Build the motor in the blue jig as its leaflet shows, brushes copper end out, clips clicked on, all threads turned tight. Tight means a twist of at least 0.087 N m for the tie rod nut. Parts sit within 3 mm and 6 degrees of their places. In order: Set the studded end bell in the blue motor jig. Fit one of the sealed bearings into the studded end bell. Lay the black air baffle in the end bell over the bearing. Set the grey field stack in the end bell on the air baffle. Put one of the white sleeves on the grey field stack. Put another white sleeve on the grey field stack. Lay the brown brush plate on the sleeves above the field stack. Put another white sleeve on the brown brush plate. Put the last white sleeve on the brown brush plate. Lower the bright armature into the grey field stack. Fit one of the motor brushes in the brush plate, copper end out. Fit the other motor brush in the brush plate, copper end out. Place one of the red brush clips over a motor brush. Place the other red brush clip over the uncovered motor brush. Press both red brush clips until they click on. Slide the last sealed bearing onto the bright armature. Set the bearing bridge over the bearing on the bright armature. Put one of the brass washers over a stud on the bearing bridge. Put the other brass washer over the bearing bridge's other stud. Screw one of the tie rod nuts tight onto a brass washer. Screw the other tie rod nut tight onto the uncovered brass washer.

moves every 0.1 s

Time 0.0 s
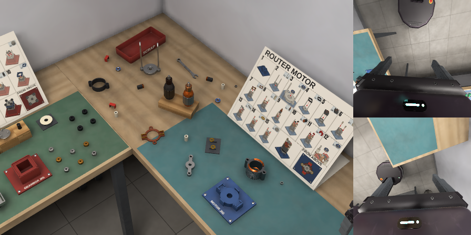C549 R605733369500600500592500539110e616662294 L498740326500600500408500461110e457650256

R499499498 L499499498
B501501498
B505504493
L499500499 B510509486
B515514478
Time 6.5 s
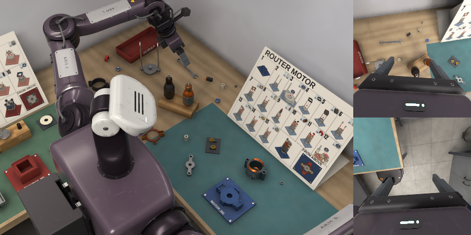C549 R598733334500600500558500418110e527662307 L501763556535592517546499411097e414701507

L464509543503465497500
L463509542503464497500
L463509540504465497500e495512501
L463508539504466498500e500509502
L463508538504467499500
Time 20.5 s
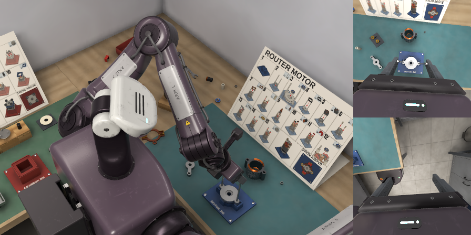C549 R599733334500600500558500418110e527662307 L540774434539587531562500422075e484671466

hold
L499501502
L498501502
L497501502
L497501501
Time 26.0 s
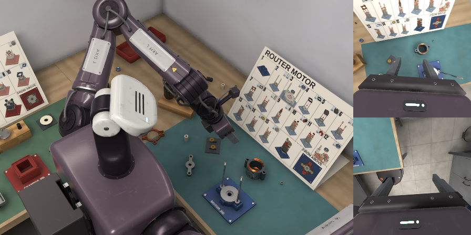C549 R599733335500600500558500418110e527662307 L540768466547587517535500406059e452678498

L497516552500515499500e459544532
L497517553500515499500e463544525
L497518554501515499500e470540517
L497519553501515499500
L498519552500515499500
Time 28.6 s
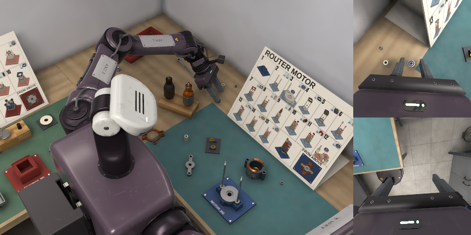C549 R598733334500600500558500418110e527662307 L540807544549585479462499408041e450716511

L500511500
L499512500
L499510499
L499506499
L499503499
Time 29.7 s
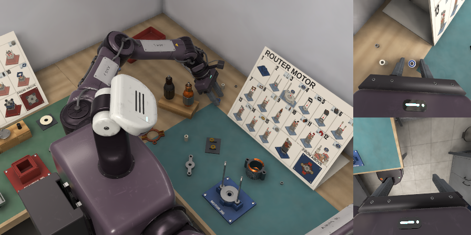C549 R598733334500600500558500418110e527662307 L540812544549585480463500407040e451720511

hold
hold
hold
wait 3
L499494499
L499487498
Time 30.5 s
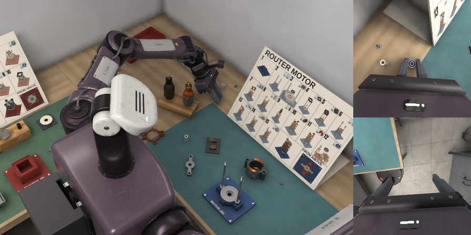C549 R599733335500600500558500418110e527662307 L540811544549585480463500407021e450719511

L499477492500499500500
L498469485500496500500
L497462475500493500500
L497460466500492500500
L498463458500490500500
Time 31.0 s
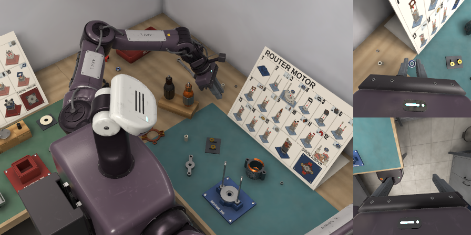C549 R598733334500600500558500418110e527662307 L539793531552585486473501404021e438711512

L498468454500488500500
L498473450500487500500
L498476447499487500500
L497478446499487500500e496491498
L497478446500486500500e504487498
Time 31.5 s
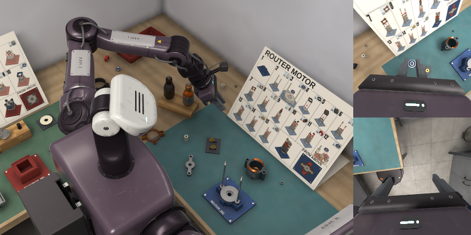C549 R598733334500600500558500418110e527662307 L538779503553585500499501400021e427707511

L497479446500486500500e513486498
L497479446499486500500e522483497
L497480447499486500500
L498481446500486500500
L498482446500486500500
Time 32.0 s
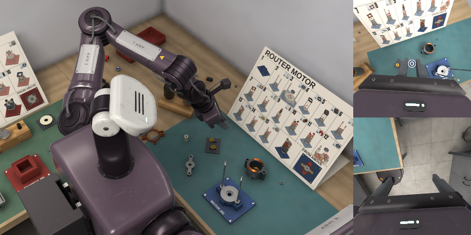C549 R598733334500600500558500418110e527662307 L537768474552584514525501403021e440696508

L497482445499485500500e554466477
L497481445499485500500e553454463
L496483445499485500500e548446447
L496490447499485500500e542451438
L496500450499487500500e535460434
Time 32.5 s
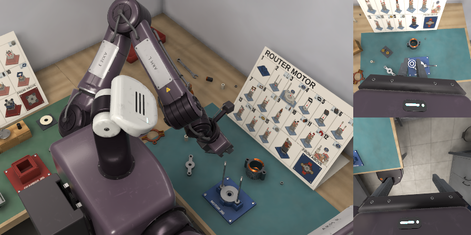C549 R599733334500600500558500418110e527662307 L535760444546584527550500414021e466671485

L497518460500489500500e535478441
L497535472500492500500e540501456
L498548483499495500500e541518471
L498553490499497500500e539526478
L498553492499498500500e538534484
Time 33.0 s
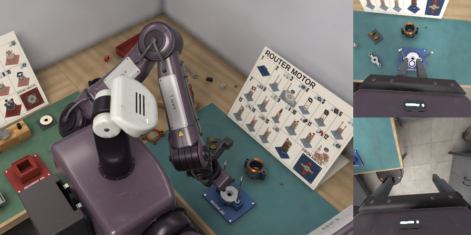C549 R599733334500600500558500418110e527662307 L535783432542585533560500420021e487672462

L498549493e533536486
L498537495500499500500
L498523498
L498510500
hold
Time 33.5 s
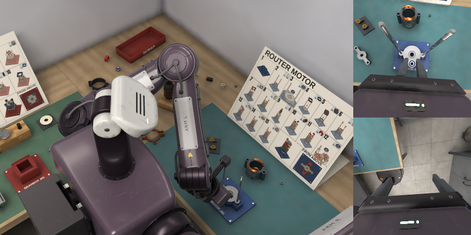C549 R599733334500600500558500418110e527662307 L535798430542585533561500421021e498685456

hold
hold
hold
hold
L502501503
L506504506
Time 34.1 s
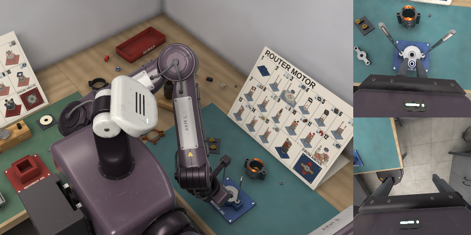C549 R599733334500600500558500418110e527662307 L535798431542585533561501421021e498685457

L511506510e502511512
L513507511500500499500e502516519
L509507509e502513512
L503505505
L500501501
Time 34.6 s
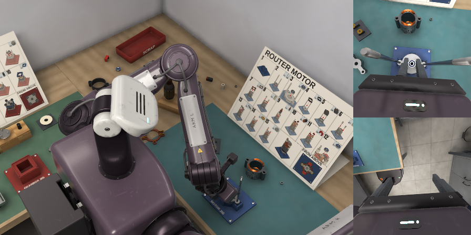C549 R599733335500600500558500418110e527662307 L541802435542584533561500421021e499690462

hold
hold
hold
hold
hold
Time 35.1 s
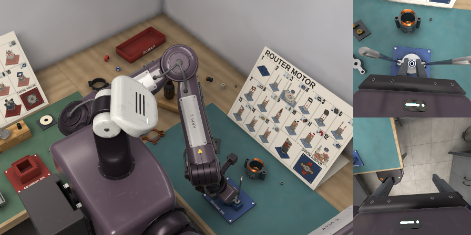C549 R599733334500600500558500418110e527662307 L541802435542584533561500421021e499690462

hold
L498499501
hold
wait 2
L499500500
L499502500
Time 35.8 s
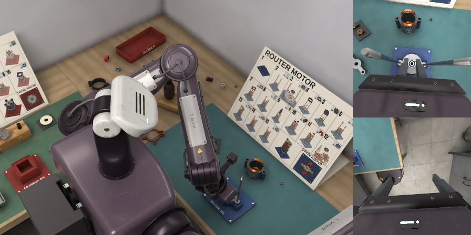C549 R599733334500600500558500418110e527662307 L541802435542584533561500421021e499690462

L499503500
L498503500
L498503500
L499502500499500500500
L499499500
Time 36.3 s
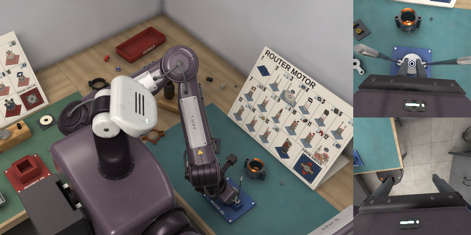C549 R598733334500600500558500418110e527662307 L541803435542584533561500421021e499691462

L499499500500500500500
hold
L498500500
hold
hold
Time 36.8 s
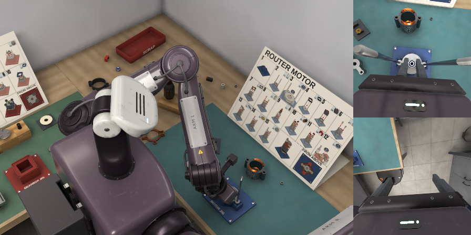C549 R599733334500600500558500418110e527662307 L541803435542584533561500421021e499691462

L498500501499500500511
hold
hold
hold
hold
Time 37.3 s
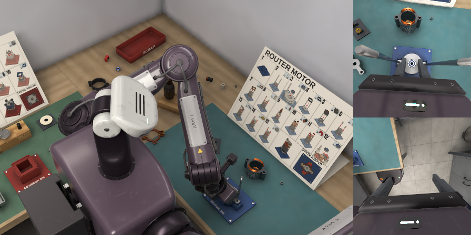C549 R599733334500600500558500418110e527662307 L541803435542585532561499421032e499691463

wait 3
L499495500
L499490500
L499481500
L499471500
L498461500
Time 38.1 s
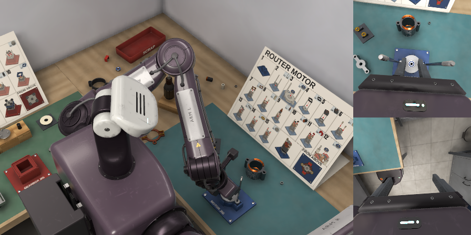C549 R599733334500600500558500418110e527662307 L541797435542585532561499421032e496686464

L498452500
L499447500e475469505
L498446502e469462497
L496448508500499500500e466466501
L493455515500498501500e463472505
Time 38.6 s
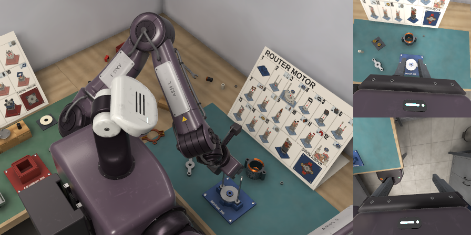C549 R599733334500600500558500418110e527662307 L540767436542585533562499421032e480668467

L487469529500497501500e462479511
L483482541500495500540e464490521
L480495547499494500540e468501529
L478504551499494501540e471507531
L476508551500494501540e471510530
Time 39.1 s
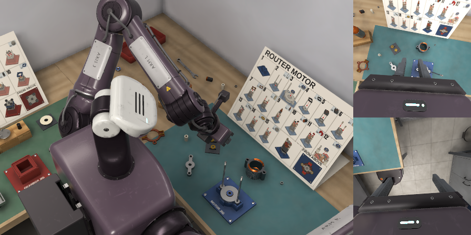C549 R599733334500600500558500418110e527662307 L532759458538586535569499427034e460664480

L476509550500494501540e469513528
L475509549500494501540e467515527
L473509550500493500540e465516525
L472510549500493500535e463520524
L471510548499494501500e461531527
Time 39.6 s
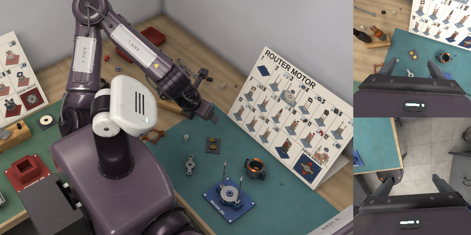C549 R599733334500600500558500418110e527662307 L518764486533586539577500436093e440673496

L470510547499494501500e458535524
L467510547500493500500e457532516
L466509545500493500500e456537512
L465509542500493500500e456545510
L463511541500493501500e457551506
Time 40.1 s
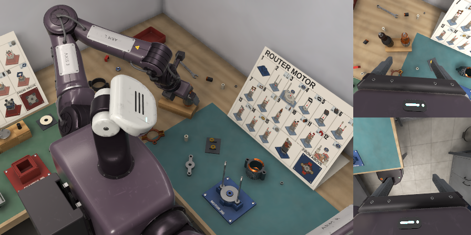C549 R598733334500600500558500418110e527662307 L501770511527587541584499446107e414695505

L463512539499494501500e459551499
L465512532499494501500e467546495
L469509526500495500500
L473508523501495500500
L483506514500497500500
